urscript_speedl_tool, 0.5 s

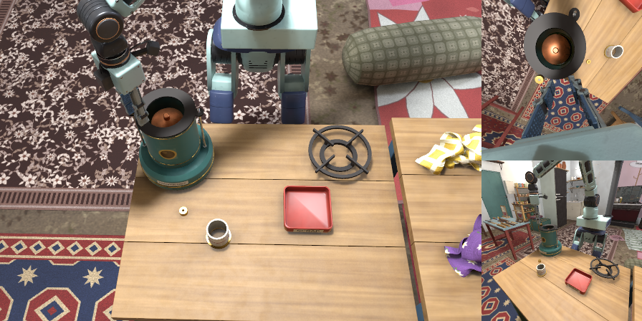R -271 830 640, 0 100 0, 70 0 -72, 36. Base. Camera 1134, -2 86 52, 100 3 0

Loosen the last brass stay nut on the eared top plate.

speedl(in_tool([0.016, -0.102, 0.018, 0.00, 0.01, 0.72]), a=5)
rq_move(189)
set_base([0.000, 0.000, 0.000])
